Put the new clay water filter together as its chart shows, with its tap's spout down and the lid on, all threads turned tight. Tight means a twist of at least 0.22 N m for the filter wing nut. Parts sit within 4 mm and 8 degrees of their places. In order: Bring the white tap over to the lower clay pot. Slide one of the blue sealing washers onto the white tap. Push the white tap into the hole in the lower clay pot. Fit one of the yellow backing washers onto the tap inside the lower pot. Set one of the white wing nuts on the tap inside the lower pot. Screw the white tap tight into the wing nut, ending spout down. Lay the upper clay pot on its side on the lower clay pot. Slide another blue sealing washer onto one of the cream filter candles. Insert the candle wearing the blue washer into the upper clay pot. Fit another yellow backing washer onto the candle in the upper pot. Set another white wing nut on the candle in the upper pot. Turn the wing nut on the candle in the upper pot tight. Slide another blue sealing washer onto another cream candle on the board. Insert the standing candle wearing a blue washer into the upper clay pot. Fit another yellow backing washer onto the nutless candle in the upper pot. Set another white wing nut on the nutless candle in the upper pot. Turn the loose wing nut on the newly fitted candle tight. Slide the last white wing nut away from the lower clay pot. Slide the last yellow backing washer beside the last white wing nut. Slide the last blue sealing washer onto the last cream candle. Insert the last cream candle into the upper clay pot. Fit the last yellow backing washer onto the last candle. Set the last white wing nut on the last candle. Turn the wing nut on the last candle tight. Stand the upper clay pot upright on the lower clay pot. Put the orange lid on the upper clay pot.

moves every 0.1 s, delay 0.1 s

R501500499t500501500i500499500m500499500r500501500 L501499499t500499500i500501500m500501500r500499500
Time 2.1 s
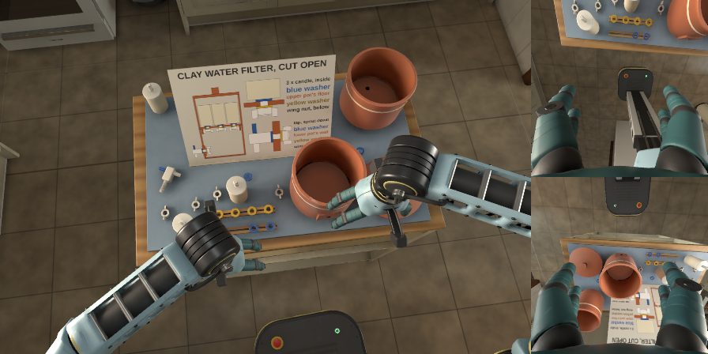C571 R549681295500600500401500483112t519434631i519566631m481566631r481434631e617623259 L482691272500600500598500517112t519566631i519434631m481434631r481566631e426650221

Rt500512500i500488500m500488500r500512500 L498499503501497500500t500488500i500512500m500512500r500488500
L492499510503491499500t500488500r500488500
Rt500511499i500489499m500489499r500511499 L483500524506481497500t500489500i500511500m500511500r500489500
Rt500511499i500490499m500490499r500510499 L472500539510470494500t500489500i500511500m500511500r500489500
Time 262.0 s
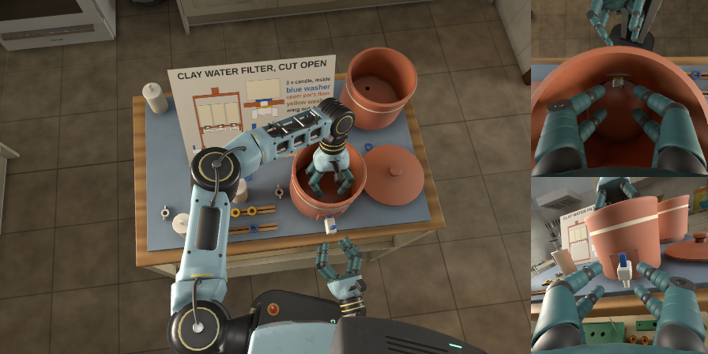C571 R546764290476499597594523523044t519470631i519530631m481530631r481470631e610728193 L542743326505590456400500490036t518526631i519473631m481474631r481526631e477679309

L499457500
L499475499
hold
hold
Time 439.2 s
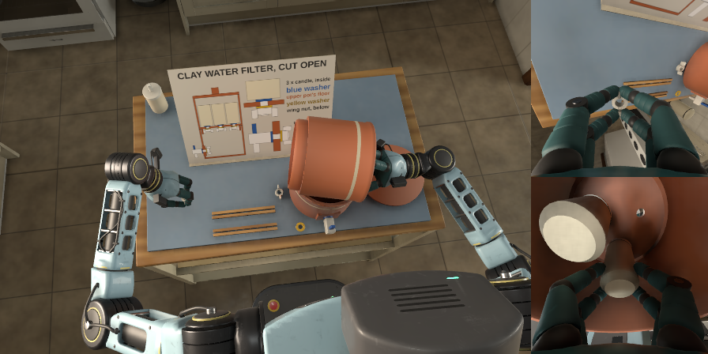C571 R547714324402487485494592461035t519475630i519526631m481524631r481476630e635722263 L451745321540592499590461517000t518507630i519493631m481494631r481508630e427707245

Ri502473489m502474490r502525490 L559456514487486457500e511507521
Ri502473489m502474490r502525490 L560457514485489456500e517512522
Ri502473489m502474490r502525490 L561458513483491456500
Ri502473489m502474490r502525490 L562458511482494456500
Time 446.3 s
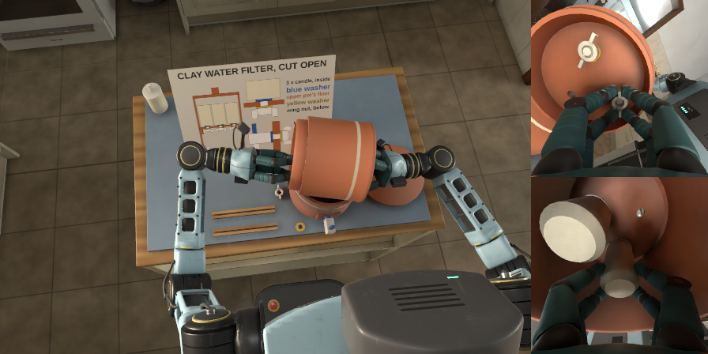C571 R547714324402487485494592461035t519475631i519526631m481525631r481476630e635722263 L515712327599502487494420440003t518510631i519490631m481491631r481511631e459727259

Ri502473490m502474490r502525490 Lr500500499
Ri502473490m502474490r502525490 Lt500501500i500499500m500497500r500499500
Ri502473490m502474490r502525490 L499499499t500501500i500498500r500500501
Ri502473490m502474490r502525490 L495499499t500502500r500501501
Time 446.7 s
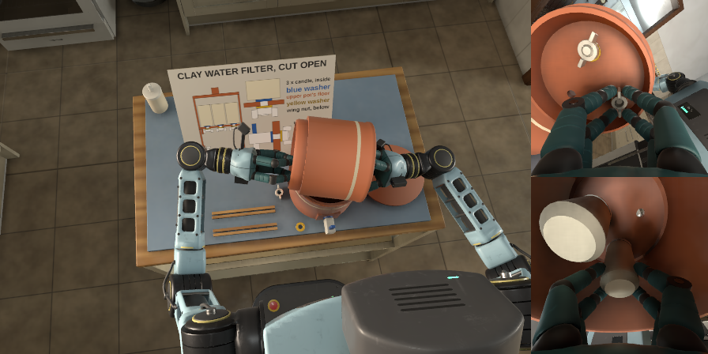C571 R547714324402487485494592461035t519475631i519526631m481525631r481476630e635722263 L515712327599502487494420440007t518511631i519489631m481489631r481511630e459727258

Ri502473490m502474490r502525490 L490498499497501500500
Ri502473490m502474490r502525490 L487496499488505500500m500499500r500501500
Ri502473490m502474490r502525490 L487494498478510500500
Ri502473490m502474490r502525490 L490492497468515501500
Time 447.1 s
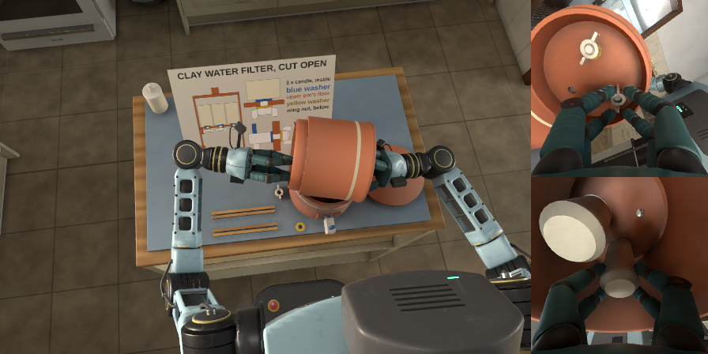C571 R547714324402487485494592461035t519475631i519526631m481525631r481476630e635722263 L512712327599501485492416446010t518513631i519487631m481487631r481512631e458726259

Ri502473490m502474490r502525490 L493490495462519502500e489482527
Ri502473490m502474490r502525490 L494489494458522505500e488479529
Ri502473490m502474490r502525490 L495489494457524507500e486476529
Ri502473490m503474490r502525490 L495489494458525509500e492477530
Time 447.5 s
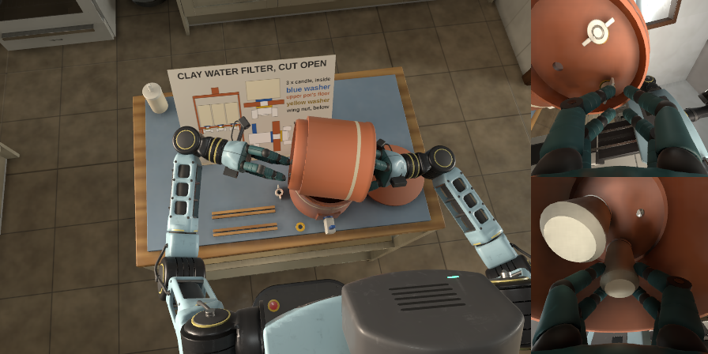C571 R547714324402487485494592461035t519475631i519526631m481524631r481476630e635722263 L510709325594493465488402487010t518513631i519487631m481487631r481513631e455722267

Rt499517495i502472489m502473489r502526489 L495489494460525511500e499480528
Rt499516495i502473490m503474490r502525490 L496490494467521511500
Ri502473490m503474490r502525490 L497492495475517509500
Ri502473490m503474490r502525490 L498495496486511506500
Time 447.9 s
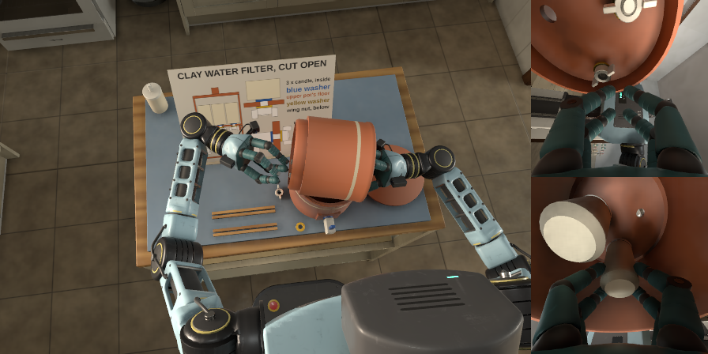C571 R547714324402487485494592461035t519475631i519526631m481524631r481476630e635722263 L508705323583484447501405531010t518513631i519487631m481487631r481513631e454715275

Ri502473490m503474490r502525490 L499497498493506503500
Ri502473490m503474490r502525490
Ri502473490m503474490r502525490
Ri502473490m503474490r502525490
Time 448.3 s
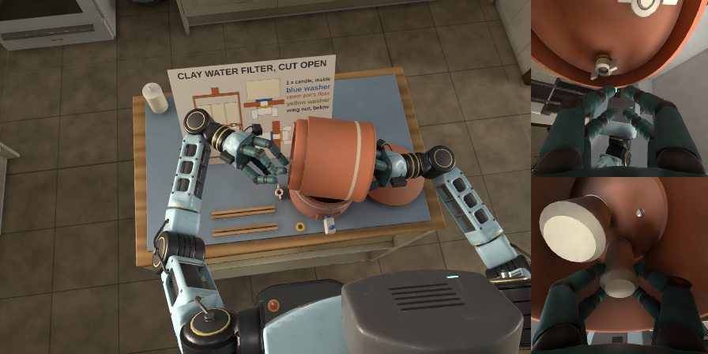C571 R547714324402487485494592461035t519475631i519526631m481524631r481476630e635722263 L508705323580482443507408539010t518513631i519487631m481487631r481513631e455714278

Ri502473490m503474490r502525490
Ri502473490m503474490r502525490 L502500498t500496500i500505500m500505500r500495500
Ri502473490m503474490r502525490 L505500497
Ri502473490m503474490r502525490 L508500497t500496500i500505500m500505500r500495500
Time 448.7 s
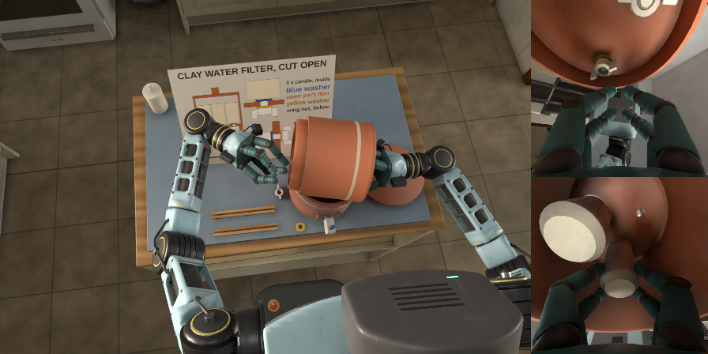C571 R547714324402487485494592461035t519475631i519526631m481524631r481476630e635722263 L508705323580482443507408539006t518511631i519489631m481489631r481511631e455714278

Ri502473490m503474490r502525490 L509499497t500496500i500505500m500505500r500495500
Ri502473490m503474490r502525490 L507503494t500496500i500505500m500505500r500496500
Ri502473490m503474490r502525490 L503510489t500499500i500501500m500502500r500499500
Ri502473490m503474490r503525490 L500519485t500497499i500506498m500506498r500494498
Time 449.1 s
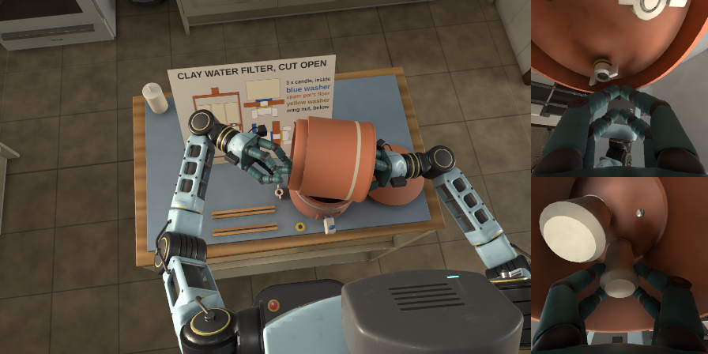C571 R547714324402487485494592461035t519475631i519526631m481524631r481476630e635722263 L510705322580482443507408539000t518507631i519493632m481493632r481507632e456715278

R500499498i502473490m503474490r503525490 L499525484t500495498i500508496m500508496r500492496
Ri502473490m503474490r503525490 L499528491t500489495i500517491m500517491r500483491
Ri502473490m503474490r503525490 L500528501t500495498i500508496m500509496r500491496e506498506
Ri503473490m503474490r503525490 L502523512t500497499i500504499m500505498r500495498e507488518
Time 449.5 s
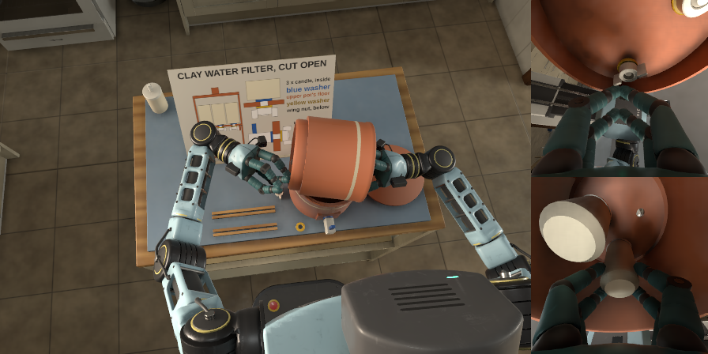C571 R547714324402487485494592461035t519475631i519526630m481524631r481476630e636722263 L510713318580482443507408539000t518506631i519495631m481495631r481506631e455717274

Ri503473490m503474490r503525490 L504514521t500496498i500506497m500509496r500491496e506477529
Ri503473490m503474490r503525490 L504502526t500487493i500517490m500520489r500480489e506472532
Ri503473490m503474490r503525490 L504489525t501480488i500527481m500529480r500470480e505474528
Ri503473490m503474490r503525490 L504478521i500528480m500530479e503479521
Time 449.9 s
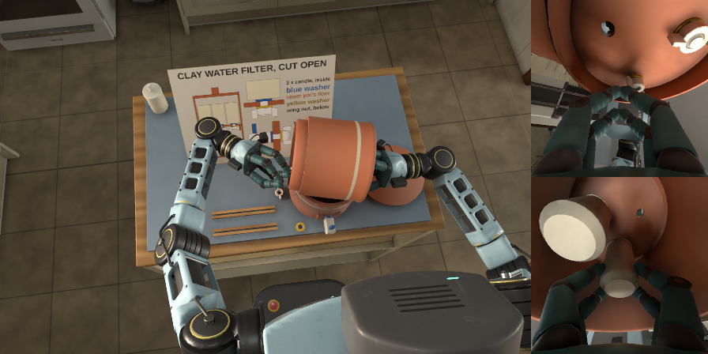C571 R547714324402488485494592461035t519475630i519526630m481525631r481476630e636722263 L511717325580481442507408539000t518506630i519496630m481495631r481505631e457712281

Rt499517495i502472489m503472489r502526489 L504471515t501481489
Rt499520494i502468487m502469487r502530487 L503468506
Rt499522492i502465484m502466484r502533484 L501468495m500529480
Rt499521493i502467485m502468486r502531486 L499475483t500487493i500521487m500522487r500478487
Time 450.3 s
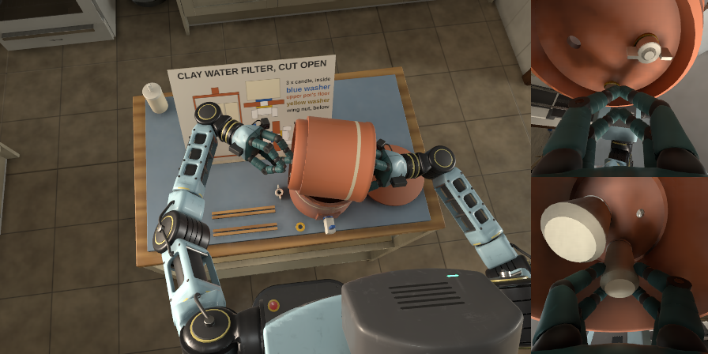C571 R547714324402487485494592461034t519475631i519526630m481524631r481476630e636722263 L512709330580482443508408539000t519505630i519496630m481495631r481505631e457707286

Rt499517495i502472489m503473489r502526489 L497484474t500494497i500511494m500512493r500488493
Rt499516495i503474490m503475490r503524490 L496498471t500500499i500502499m500503498r500497498
Ri503473490m503475490r503524490 L496511473t500500499i500501499m500502498r500498498
Ri503473490m503474490r503525490 L496521478t500499499
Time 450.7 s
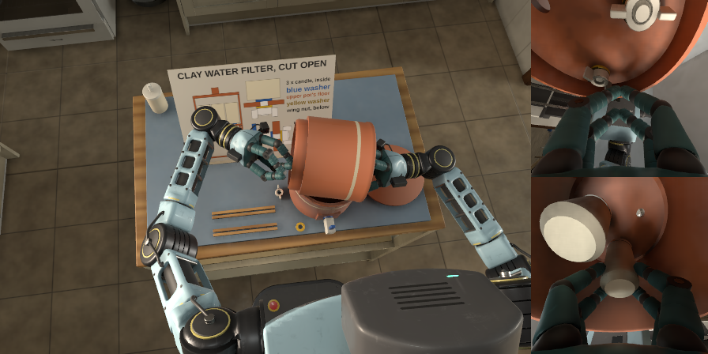C571 R547714324402487485494592461035t519475631i519526630m481524631r481476630e636722263 L512705323580482443508408539000t519508630i519496630m481494631r481506631e451709280

Ri503473490m503474490r503525490 L498528483
R500499499i503473490m503475491r503525491 L499530491i500500499
Ri503473490m503475491r503525491 L501529502t500498499
Ri503473490m503475490r503525490 L503523514
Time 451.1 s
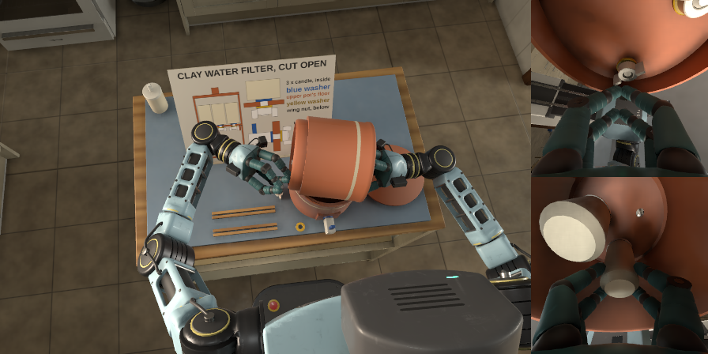C571 R547714324402488485495592461035t519475630i519526630m481524631r481476631e636722263 L511713318580482443507408539000t519508630i519495630m481493630r481506630e449712275

Ri503473490m503474490r503525490 L504513523t500495498i500506497m500509496r500492496
Ri503473490m503474490r503525490 L505501526t500486494i500517491m500520489r500480489
Rt499517495i503472489m503473490r503527489 L505488524t501480489i500527483m500529481r500471481
Ri503472489m503473490r503527489 L505477519i500527482
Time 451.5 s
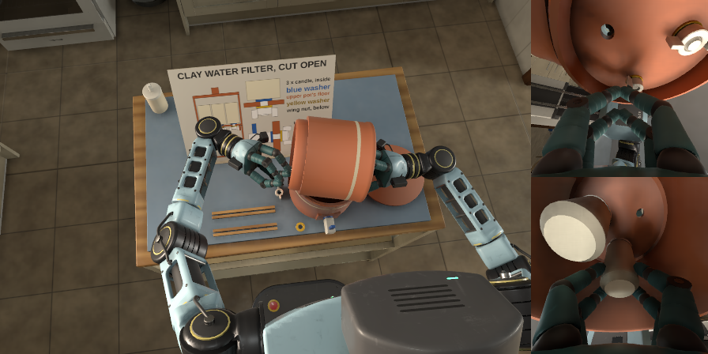C571 R548714324402488485494592461035t519475630i519526630m481524631r481476631e636722263 L511717325580481443507408539000t518506629i519495629m481495630r481505630e456711282

Rt499520493i502468486m502469487r502530486 L504470513t501482490m500528481
Rt499522492i502465484m502466484r502533484 L503468505
Rt499523492i502464483m502464483r502534483 L501468495t500483490
Rt499520493i502467485m502468486r502531486 L499476483t500489494i500519489m500520488r500480488
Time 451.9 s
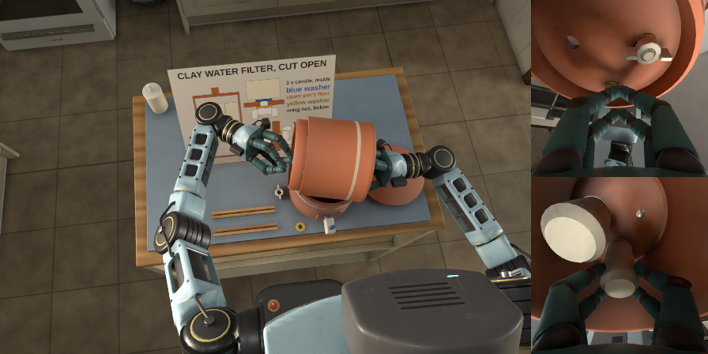C571 R548714324402487485494592461034t519475630i519526630m481524631r481477630e636722263 L513709329580482443508408539000t519505629i519496629m481495630r481505630e458707286

Rt499517495i503472489m503473489r503526489 L497487474t500495497i500510495m500511494r500490494
Rt499515496i503473490m503474491r503524491 L496496474t500501500i500501500m500501499r500499499
Ri503473490m503474491r503524491 L497501482t500501500i500499500r500499499
Rt499516495i503473490m503474490r503524490
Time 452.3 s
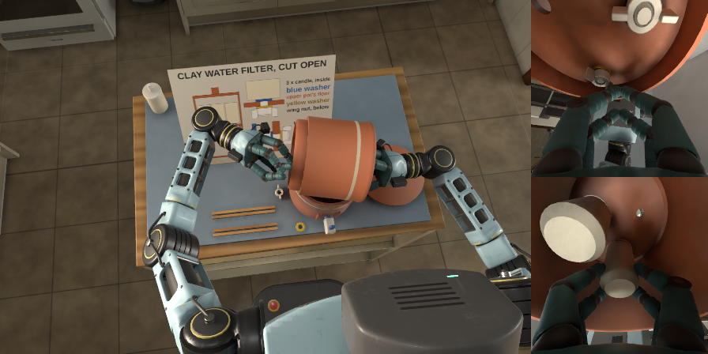C571 R547714324402487485494592461035t519475631i519526631m481524631r481476630e636722263 L512705323580482443508408539000t518508630i519495629m481494630r481506630e452710280

Ri503473490m503474490r503525490 Lt500502501i500496502m500498501r500502501
Ri503473490m503474490r503525490
Ri503473490m503475490r503525490 Li500497502m500499501r500501501
Ri503473490m503475490r503525490 L500500496m500501500r500499500
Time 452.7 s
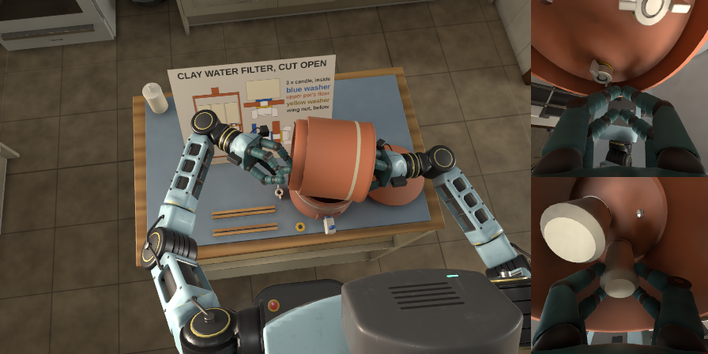C571 R548714324402487485494592461035t519475631i519526630m481524631r481476630e636722263 L512705322580482443507408539000t518509630i519494630m481492631r481508631e451711279

Ri503473490m503475491r503525490 L499506491t500500501i500498501r500498500
Ri503473490m503475491r503525490 L499514486m500502500
Ri503473490m503475491r503525490 L499523485t500500499i500501499m500505498r500496498
Ri503473490m503475491r503525490 L499528488t500491494i500512492m500517490r500484491
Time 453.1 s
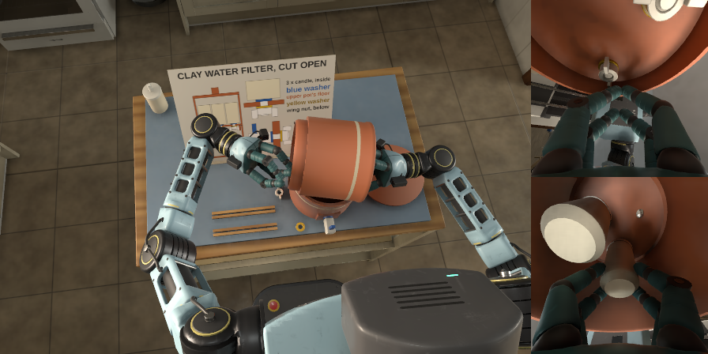C571 R548714324402488484495592461035t519475631i519526630m481524631r481476630e636722263 L511707320580482443507408539000t519510631i519495630m481493631r481507631e450711277

Ri503473490m503475491r503525490 L500529498t500484490i500521485m500527482r500474483
Ri503473490m503475491r503525490 L501526509t500489494i500513492m500519489r500482489
Rt499517495i503472489m503473490r503527489 L503517519t500497499i500502499m500508496r500492496
Rt499516495i503473490m503475491r503525490 L505507525r500493497
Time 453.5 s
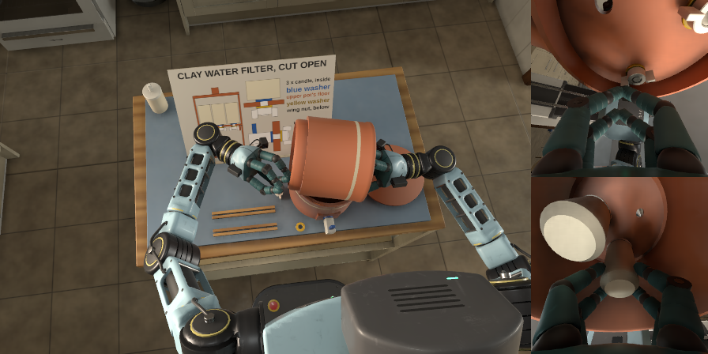C571 R548714324402488485495592461035t519475631i519526630m481524631r481476630e636722263 L511716320580481443507408539000t518509629i519498627m481495630r481506630e452713276

Rt499517495i503472489m503473490r503526489 L506493525t500488494i500514492m500519489r500481489
Rt499520494i502468487m503469487r502530487 L506481522t501482491i500523485m500527482r500472482
Rt499522492i502465484m502466484r502533484 L505473517i500523485m500527482
Rt499519494i502468487m503469487r502530487 L504469512m500527482e497488509
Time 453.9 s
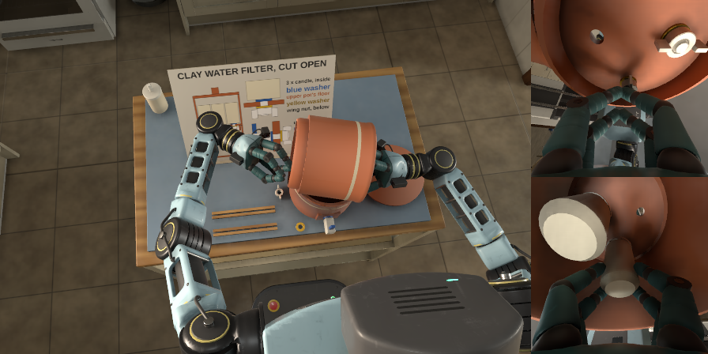C571 R547714324402488486494592461034t519475630i519526630m481525631r481476630e636722263 L512715327579482442507408539000t517507629i519497628m481495630r481505629e458710284

Rt499521492i502465484m502465484r502532484 L503468502t501484491
Rt499522492i502464482m502463482r502534483 L501470491t501486493i500524486m500525484r500475484
Rt499522493i502463482m502462481r502533484 L500477479t501491496i500520490m500520489r500480489
Ri502463482m502462481r502531485 L498487471t501495498i500515494m500515493r500486493
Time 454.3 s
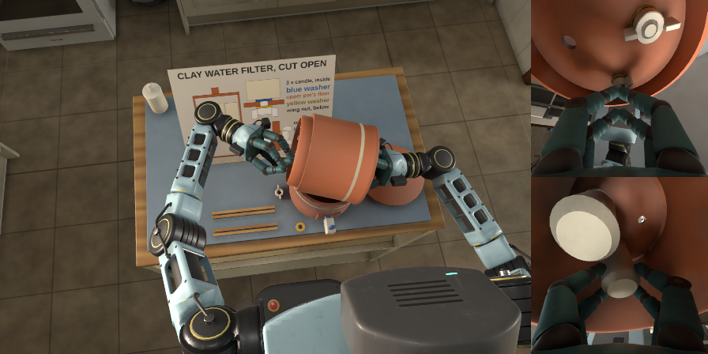C571 R548713325402485487491592461034t519476629i519526631m481526632r481478629e635723262 L513707328580483443509409540000t518504628i519493630m481495630r481505629e455708285

Ri502463482m502462481r502531486 L498501470t501499500i500511496m500509497r500492497
Ri502463482m502462481r502531486 L496516475
Ri502463482m502463482r502531486 L496526482i500508497m500510495r500490496
Ri502464483m502464482r502533485 L497530489t500493497i500509496m500512494r500488494
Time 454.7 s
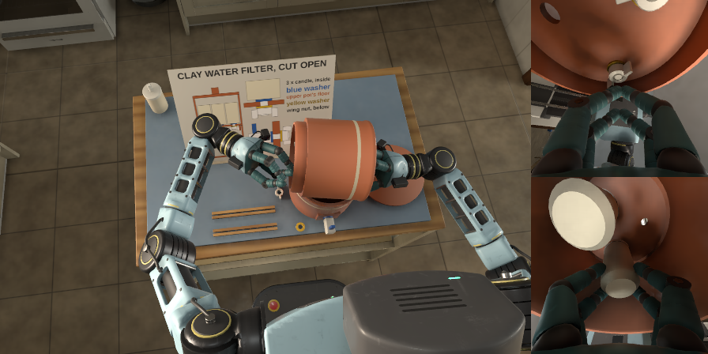C571 R548713324402486485493592461034t519475630i519525631m481525631r481477630e635723263 L512707320580482443507408539000t518508630i519497629m481495631r481506631e449711277

Ri502464483m502464482r502533485 L500530500i500510495m500513493r500487493
Ri502464483m502464482r502533485 L501526510t500492496i500512494m500514493r500486493
Ri502464483m502464482r502533485 L503516520t500493497i500509496m500511495r500489495
Ri502464483m502464482r502533485 L504505526t501500500i500501500m500503499r500497499
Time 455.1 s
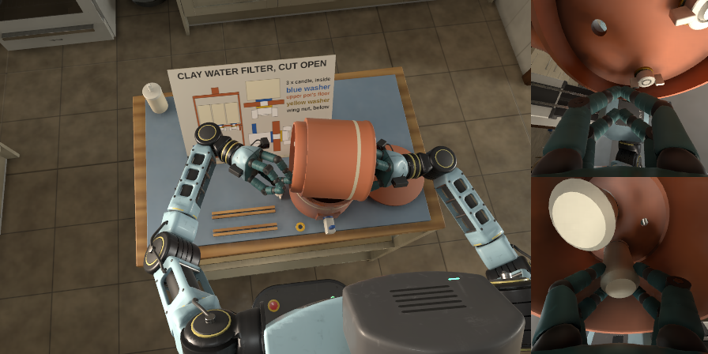C571 R548713324402486485493592461034t519475630i519525631m481525631r481477630e635722263 L512717320580482443507408539000t518507630i519496630m481495630r481506630e452713277

Ri502464483m502464482r502533485 L504491525m500502499r500498499
Ri502464482m502464482r502533485 L503480520i500501499
Ri502464482m502464482r502533485 L502472514m500503498r500497498
Ri502464482m502464482r502533485 L501469507
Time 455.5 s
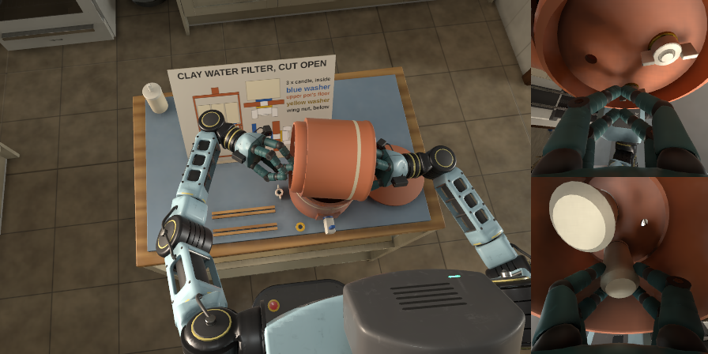C571 R548713324402486485493592461034t519475630i519525631m481524631r481477630e635722263 L514714328580482443507408539000t519509630i519495630m481494631r481507631e458709284

Ri502464483m502464482r502533485 L499470497i500502499
Ri502464483m502464482r502533485 L497474487
Ri502464482m502464482r502533485 L496484478
Ri502464482m502464482r502533485 L495495473t500498501i500500501m500500501r500499501
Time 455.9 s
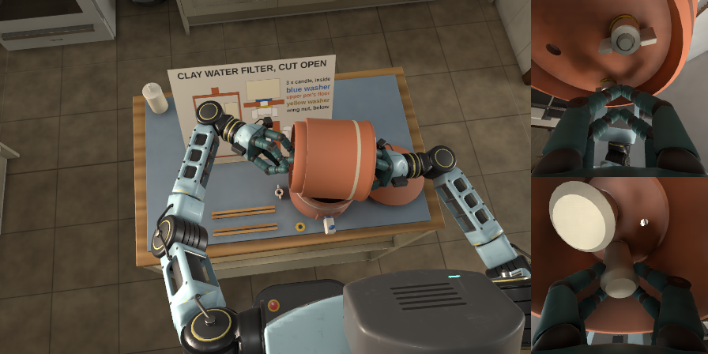C571 R548713324402486485493592461034t519475630i519525631m481524631r481477630e635722263 L514705328580483443508408539000t519509630i519494630m481494630r481507630e456708284

Ri502464482m502464482r502533485 L496499476t500498499i500504498m500503498r500497498
Ri502464482m502465482r502533485 Lt500491495i500516492m500516491r500485492
Ri502465482m502465483r502533485 Lt500484490i500525484m500526483r500475483
Ri502465483m502465484r502533485 Lt500483490i500527482m500527482r500473482
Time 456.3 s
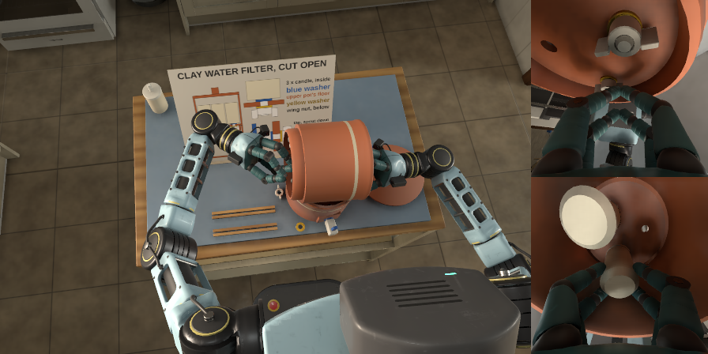C571 R547713323402486483494592461033t519475631i519525631m481524630r481477630e635723264 L512705322581483444508408539000t519507629i519495629m481495630r481506630e451711278

Ri502465483m502465484r502533485
Ri502465482m502465483r502533485 Lm500527482r500474483
Ri502465482m502465483r502533485
Ri502465482m502465483r502533485 L500499496
Ri502465482m502465483r502533485
Ri502465482m502465483r502533485 L499499497
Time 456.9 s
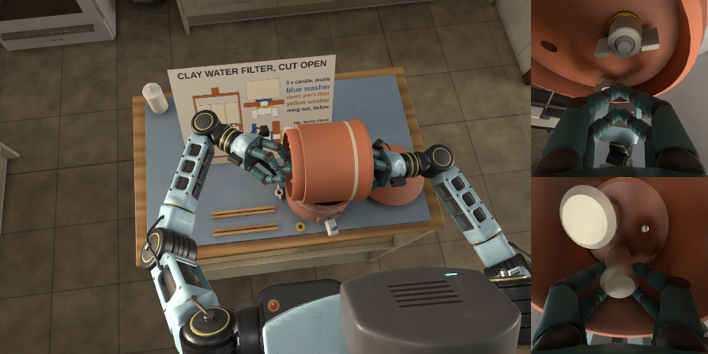C571 R547713323402486483494592461033t519475631i519525631m481524630r481477630e635723264 L512705322581483443508408539000t519506629i519495629m481495629r481505629e450711278

Ri502465482m502465483r502533485 L498499498
Ri502465482m502465483r502533485 L497499498
Ri502465482m502465483r502533485 L497499498
Ri502465482m502465483r502533485
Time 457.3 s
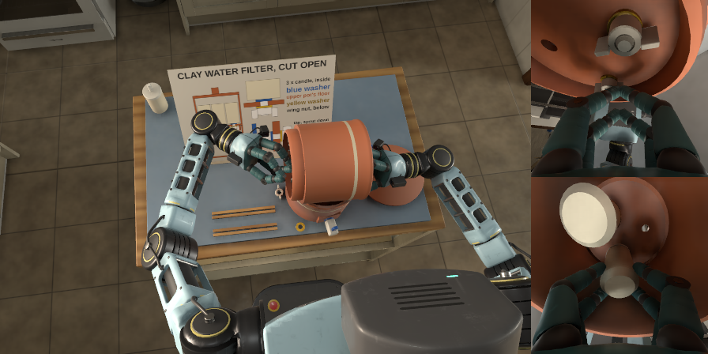C571 R547713323402486483494592461033t519475631i519525631m481524630r481477630e635723264 L512705322580482443507408539000t519506629i519495629m481495629r481505629e451711279

Ri502465482m502465484r502533485
Ri502465482m502465484r502533485 L499500499
Ri502465482m502465484r502533485
Ri502465482m502465484r502533485
R500500499500500500500i502465482m502466484r502533485
Ri502465482m502466484r502533485
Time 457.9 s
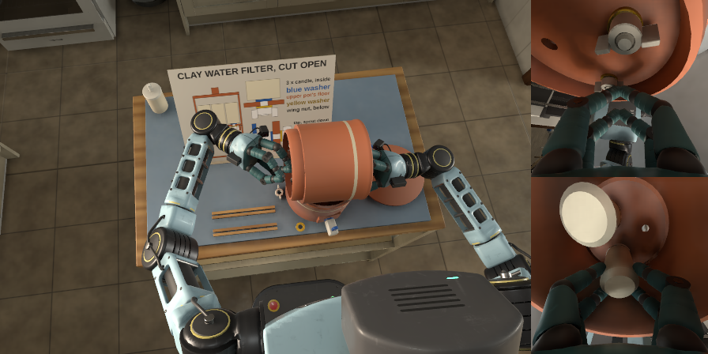C571 R547713323402486483494592461033t519475631i519525631m481524630r481476630e635722264 L511705322580482443507408539000t519506629i519495629m481495629r481505629e451711279

Ri502465482m502466484r502533485
Ri502465482m502466484r502533485
R500499499500500500500t499523491i502465482m502466484r502533485
Ri502465482m502466484r502533485
Ri502465482m502466484r502533485 Lm500526482
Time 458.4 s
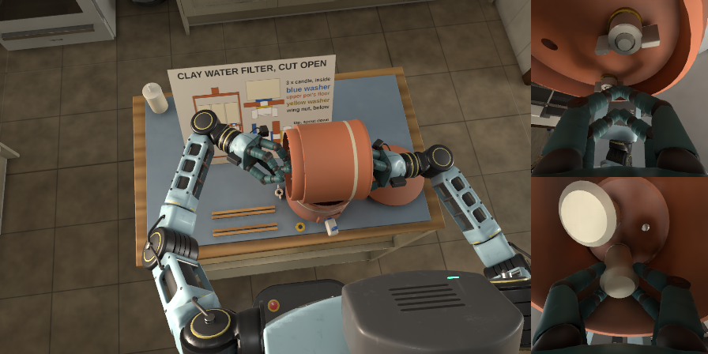C571 R547713323403486482494592461033t519475631i519525631m481524630r481476630e635723264 L511705322580482443507408539000t519506629i519495629m481495629r481505629e451711279

Ri502465482m502466484r502533485 Lt499485491i500525482m500525482r500475483
R500500499t499522492i502466483m502467485r502532486 Lr500476483
Rt500511497i501482494m501483495r501516495 L497499499t500489493i500521486m500520486r500480486
Rt500499500i500501500m500501500r500499500 L494499499t500498498i500507495m500507495r500493495
Rt500498500i500502500m500502500r500498500 L490500500502497499500t500507502i500492501m500492501r500507501
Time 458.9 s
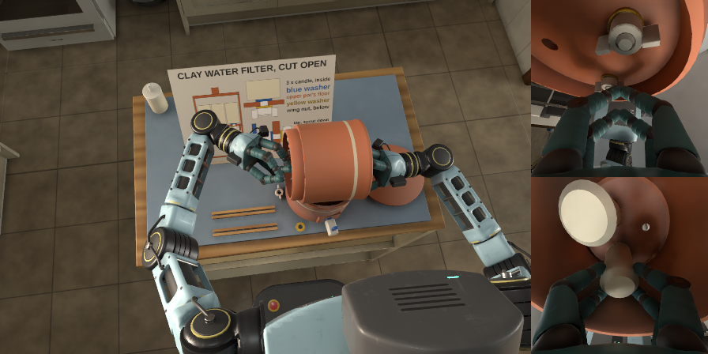C571 R547713323403486482494592461034t519475631i519525631m481524630r481476630e635723264 L511706322580482443507408539000t519507629i519496629m481495629r481506629e451711279

Rt500496500i500504500m500504500r500496500 L487501500505493498500t500510502i500487502m500487502r500512502
Rt499495500i500505500m500506500r500495500 L488502498512485497500t500508502i500489503
Rt499495500i500505500m500506500r500494501 L492503495520477496500t500504501m500494502r500506502
R500499499499500500500r500496501 L495504493527470496500t500500501i500498501r500501501
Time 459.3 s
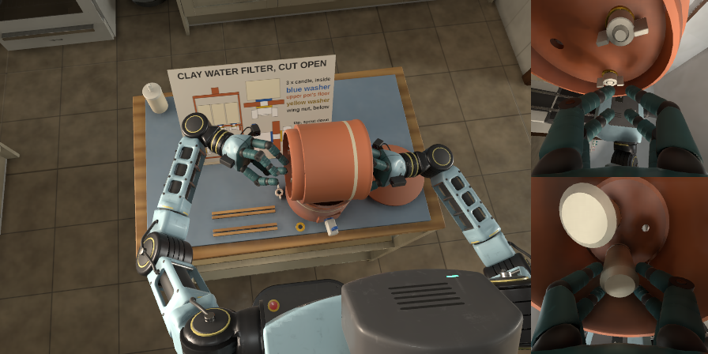C571 R547713323403486482494592461044t519470631i519530631m481529631r481471630e635723264 L508706323585484449502406533014t519516631i519485631m481484631r481516630e448711276

R501499500496499499500t500499500i500501500m500502500 L498505492532466497500t500499500m500501500
R501498501492496500500 L499505492535466500500i500501500
R501497501489493500500m500501501 L500505492536466503500t500499500r500499500
R500495501487489501500 L500504492537470504500m500501500r500499500
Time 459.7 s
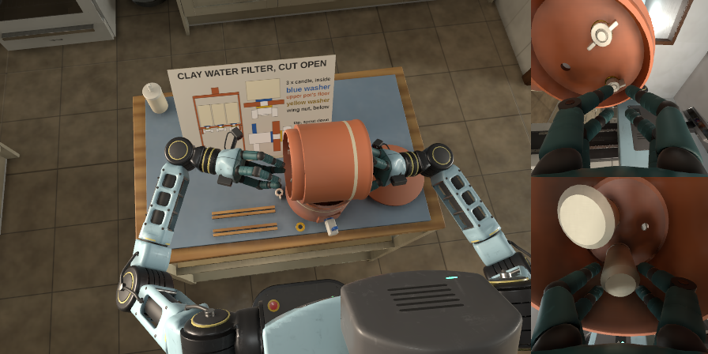C571 R547713324403485481495590456048t519468631i519532631m481532631r481468631e635722265 L507708321598495479494400497014t519515631i519485631m481484631r481516631e439714260

R500494500486487501500 L500504493539475505500t500499500i500501500m500501500r500499500
R500494500487488501500 L500503495542483504500m500501500r500499500
R500495499489490501500m500499500 L501501497546490504500m500501500r500499500
R500496499493493500500 L501500498548496503500t500499500i500501500m500502500r500498500
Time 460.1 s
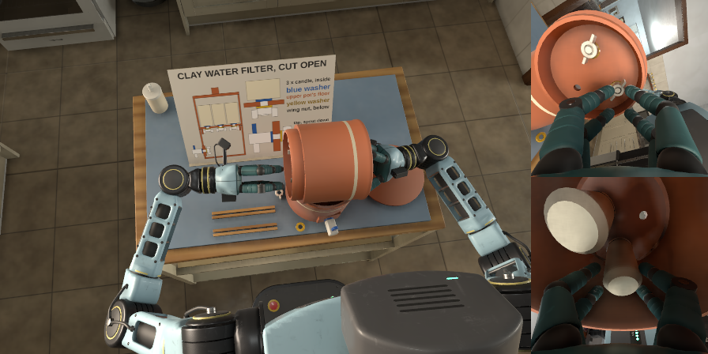C571 R547711324406481471501582443049t519468631i519533631m481533631r481468631e633722270 L507709320600502506505411454013t519514631i519486631m481485631r481515631e434716244

R500498499 L501500499549500504500
L500500499543501504500m500501500r500499500
L500500499535501503500
L500499498523501502500
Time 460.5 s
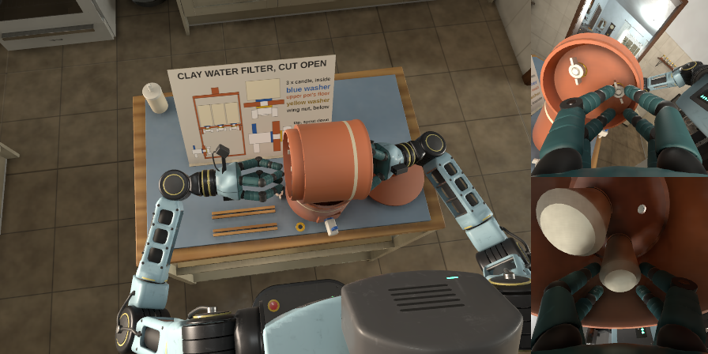C571 R547711324408479467503580439049t519468631i519533631m481532631r481468631e631722273 L508710320600503508509446417011t519514631i519486631m481487631r481513631e438719241

Ri500498501 L500500499513501501500
L500499499
Ri500497500
hold
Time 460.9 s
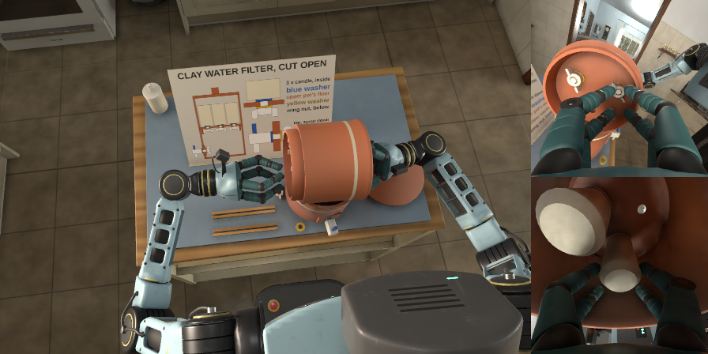C571 R547711324408479467504580440050t519468631i519533632m481532631r481468631e631721273 L508710320600503508508459409011t519513631i519486631m481487631r481513631e440721241

hold
Ri500499500m500495500r500505500
hold
Rm500495500r500505500
Ri500499500m500494500r500505500
